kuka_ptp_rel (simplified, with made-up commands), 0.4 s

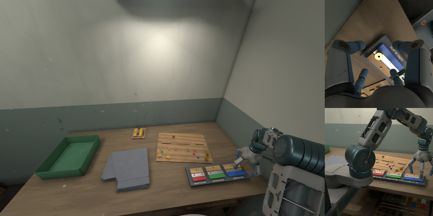R joints 96 -57 32 96 0 52 -132, 371 -427 81, 0 0 -100, -7 100 0, 99, tips 0 -57 158, 57 0 158, 0 60 158, -59 0 158. Torso joints 578. Base. Camera 29 152 773, 85 -10 -52, -12 -99 0

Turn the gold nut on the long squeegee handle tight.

PTP_REL {A1 0.42, A2 -0.46, A3 0.53, A4 -0.29, A5 -0.08, A6 -0.19, A7 -13.70}
GRIP(62.8)
SET_thumb({thumb_x 0.0, thumb_y 16.3, thumb_z 0.1})
SET_index({index_x -13.8, index_y 0.0, index_z 0.1})
SET_middle({middle_x 0.0, middle_y -13.9, middle_z 0.1})
SET_ring({ring_x 14.4, ring_y 0.0, ring_z 0.1})
